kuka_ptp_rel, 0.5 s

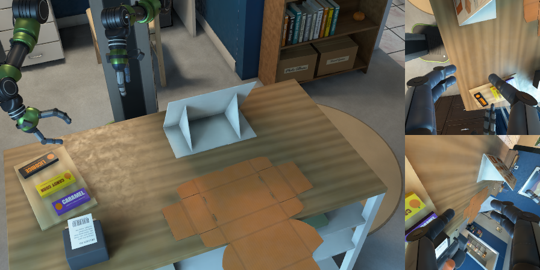R joints 10 28 49 27 -66 -125, 640 -157 190, 1 87 -50, -41 46 79, 65, tips 0 -42 146, 12 40 147, -12 40 147. L joints -22 6 106 -14 -75 -159, 533 66 293, 0 0 -100, 100 0 0, 58, tips 0 38 145, 12 -37 146, -12 -37 146. Torso joints 845. Base. Camera 1785 276 1241, -72 4 -70, 7 100 -2

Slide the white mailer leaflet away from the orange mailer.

R: PTP_REL {A1 -0.76, A2 0.24, A3 -0.28, A4 -0.51, A5 0.35, A6 0.81}
R: GRIP(65.7)
L: PTP_REL {A1 1.14, A2 -0.09, A3 -0.14, A4 0.99, A5 0.45, A6 -0.84}
L: GRIP(58.7)
SET_base({forward 21.0, left 58.5, turn_left 5.44})
